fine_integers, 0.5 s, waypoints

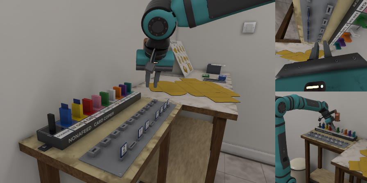R 617 -59 117, 22 -44 -87, 90 43 0, 16. Camera 415 482 258, 41 -87 -29, -90 -44 4
61715,-5892,11697,14270,22672,-3715,1585

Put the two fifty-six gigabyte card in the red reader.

57865,-10858,6084,18823,19659,-5060,1585
